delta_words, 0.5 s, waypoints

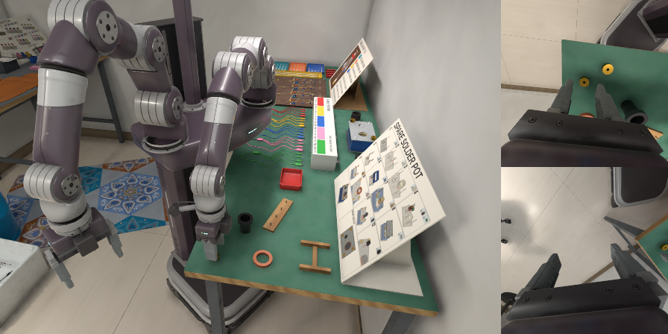R -330 543 402, 0 100 0, 70 0 71, 94. L -91 635 522, 1 100 0, 24 -1 97, 43. Base. Camera 1482, 0 58 81, 100 0 0

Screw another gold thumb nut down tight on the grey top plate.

R right 0 L left 1 down 31 B500500500
